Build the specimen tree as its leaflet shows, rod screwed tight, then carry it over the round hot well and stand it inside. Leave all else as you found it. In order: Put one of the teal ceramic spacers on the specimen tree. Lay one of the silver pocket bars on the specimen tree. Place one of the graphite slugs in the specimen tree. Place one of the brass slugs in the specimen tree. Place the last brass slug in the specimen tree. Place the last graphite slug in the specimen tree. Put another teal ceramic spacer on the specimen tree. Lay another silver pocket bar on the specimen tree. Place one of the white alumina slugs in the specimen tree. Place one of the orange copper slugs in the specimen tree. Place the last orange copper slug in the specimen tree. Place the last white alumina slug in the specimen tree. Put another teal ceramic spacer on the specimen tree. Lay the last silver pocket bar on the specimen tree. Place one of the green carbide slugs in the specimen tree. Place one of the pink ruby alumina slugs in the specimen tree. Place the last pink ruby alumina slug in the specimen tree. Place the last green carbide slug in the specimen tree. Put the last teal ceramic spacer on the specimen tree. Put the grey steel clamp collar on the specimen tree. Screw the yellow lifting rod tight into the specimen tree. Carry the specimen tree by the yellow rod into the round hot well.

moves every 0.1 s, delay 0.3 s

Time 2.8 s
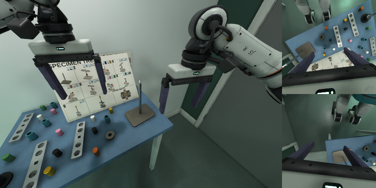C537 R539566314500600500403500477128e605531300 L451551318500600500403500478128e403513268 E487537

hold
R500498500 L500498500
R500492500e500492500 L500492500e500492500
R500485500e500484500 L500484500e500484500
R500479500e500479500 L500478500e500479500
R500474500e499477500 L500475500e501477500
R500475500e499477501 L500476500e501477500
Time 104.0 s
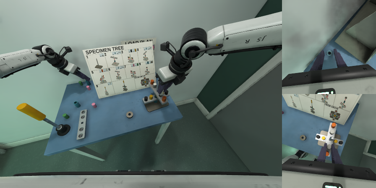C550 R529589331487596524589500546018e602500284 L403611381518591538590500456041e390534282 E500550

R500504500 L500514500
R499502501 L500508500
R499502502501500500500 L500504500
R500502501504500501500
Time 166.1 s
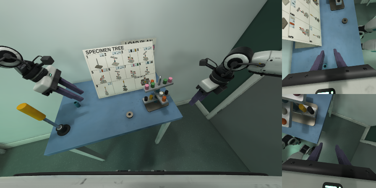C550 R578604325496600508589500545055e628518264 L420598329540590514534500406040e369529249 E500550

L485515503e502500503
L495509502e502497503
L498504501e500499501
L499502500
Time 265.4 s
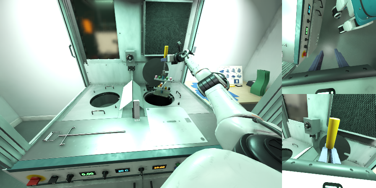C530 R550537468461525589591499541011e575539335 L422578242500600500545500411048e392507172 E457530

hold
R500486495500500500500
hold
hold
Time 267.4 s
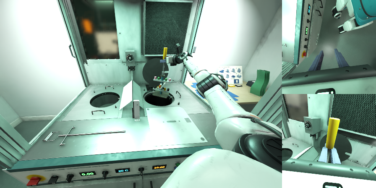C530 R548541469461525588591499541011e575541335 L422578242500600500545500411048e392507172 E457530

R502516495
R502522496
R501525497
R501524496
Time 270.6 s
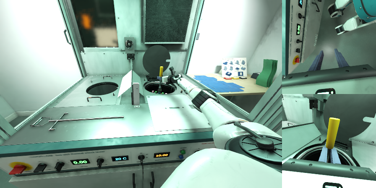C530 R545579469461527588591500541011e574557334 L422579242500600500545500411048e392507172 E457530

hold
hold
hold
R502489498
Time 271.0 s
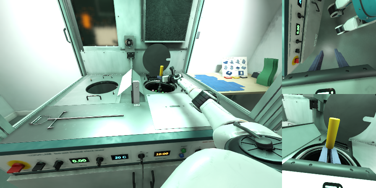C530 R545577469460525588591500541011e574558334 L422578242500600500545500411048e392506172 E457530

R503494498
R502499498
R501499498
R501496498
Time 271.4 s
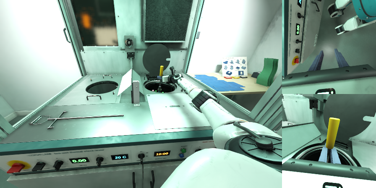C530 R545578469460524588591500541011e574558334 L422578242500600500545500411048e392506172 E457530

R501495498
R500494498
R500495498
R500494498499500500500
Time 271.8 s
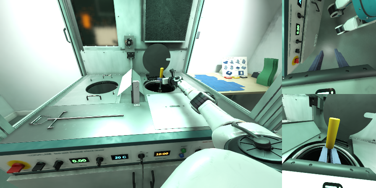C530 R546582469460525588591500541011e572560334 L422578242500600500545500411048e392506172 E457530

R499493498
hold
hold
hold
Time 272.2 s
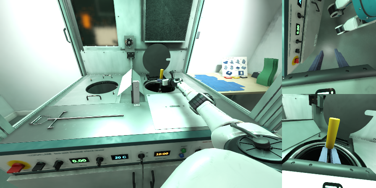C530 R546585469461525589591500541011e571561334 L422578242500600500545500411048e392506172 E457530

R499496499500500500534
hold
hold
hold
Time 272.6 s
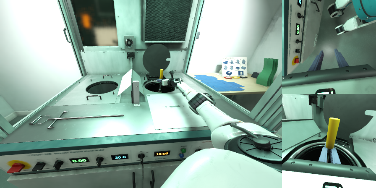C530 R546585469461524589591500540011e570561334 L422578242500600500545500411048e392507172 E457530

hold
hold
R503508496499500499500
R507503487e535505488
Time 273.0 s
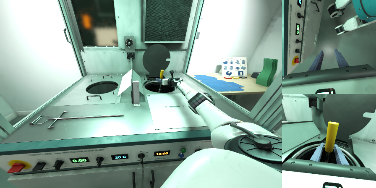C530 R546582470461523589592500540045e570561335 L422578242500600500545500411048e393507173 E457530

R511499477
R514498467
R512493467500498500500
R508486474500496500500
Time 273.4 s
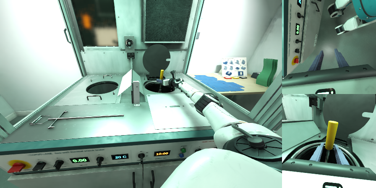C530 R548583466461524589592500540045e577561333 L422578242500600500545500411048e393507173 E457530

R507482480499495500500
R507481483500495500500e518473489
R504483487500496500500
R500485491500496500500
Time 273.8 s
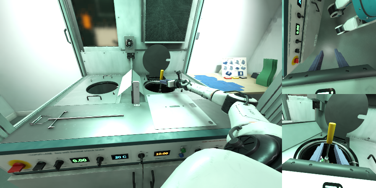C530 R553579454459524588591500542045e598554323 L422578242500600500545500411048e393507173 E457530

R501486492500496500500
R504486492500497500500
R506485493500498500500
R504488492500498500500
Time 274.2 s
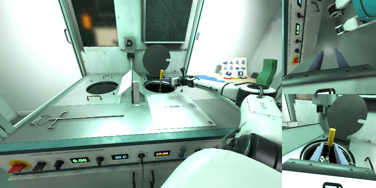C530 R555573448453525585588500548045e603543319 L422578242500600500545500411048e393507173 E457530

R504487492500498500500
R506477485500495500500
R510463475500492500500
R513458470500491500500
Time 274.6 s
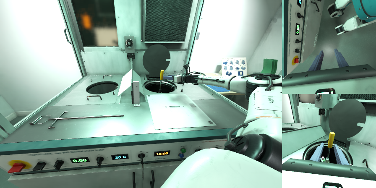C530 R557566445451524583586499551045e605533317 L422578242500600500545500411048e393507173 E457530

R512463471499492500500
R509474478499495500500
R506484485
R503492492500499500500
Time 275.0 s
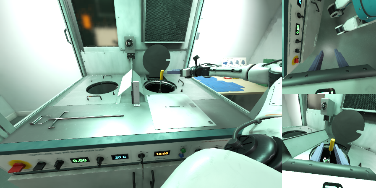C530 R562551434442524578580499560045e608520310 L422578242500600500545500411048e393507173 E457530

hold
hold
hold
hold
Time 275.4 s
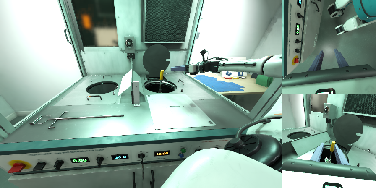C530 R564545428439524576578500563045e610513304 L422578242500600500545500411048e393507173 E457530

hold
hold
R500501501
R500502502
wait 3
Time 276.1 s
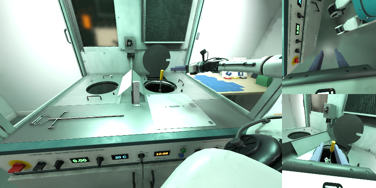C530 R564545429439524576578500563045e610513304 L422578242500600500545500411048e393507173 E457530

hold
hold
hold
hold
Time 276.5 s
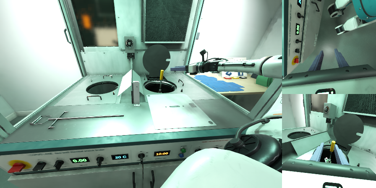C530 R564545429439524576578500563045e610514304 L422578242500600500545500411048e393507173 E457530

hold
hold
hold
hold
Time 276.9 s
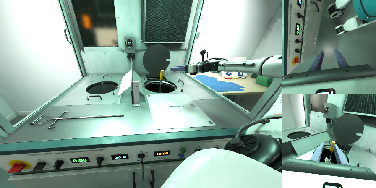C530 R564545429439524576578500563045e610514304 L422578242500600500545500411048e393507173 E457530

done
